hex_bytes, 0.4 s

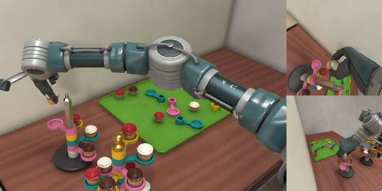R -260 549 805, 29 94 20, -58 1 81, 31, tips 15 23 124, 24 69 125, 7 70 125, -10 42 59, -21 40 53. Base. Camera 778, 2 56 83, 100 -4 0

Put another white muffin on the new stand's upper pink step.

9007FAA737A27F46F9D39800800800800800800800800800800800800800800800800800800
